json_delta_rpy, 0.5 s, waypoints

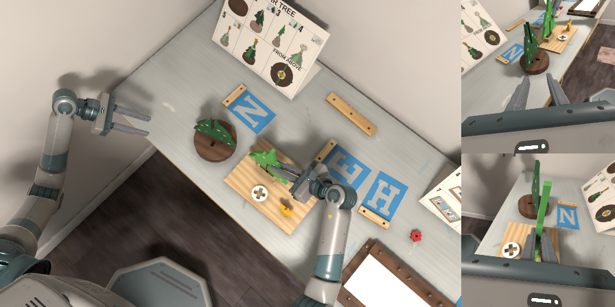R 695 -204 142, 18 80 -58, 98 -22 0, 11. L 609 243 172, 34 -74 -57, -91 -42 0, 42. Base. Camera 277 -263 1392, 29 16 -94, 47 -88 -1

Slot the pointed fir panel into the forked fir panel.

{"right": {"position": {"x": 0.2, "y": -0.2, "z": 188.8}, "rotation": {"roll": 0.1, "pitch": -0.2, "yaw": 0.0}, "grip": 0.00}, "left": {"position": {"x": 0.1, "y": 0.0, "z": 0.0}}}
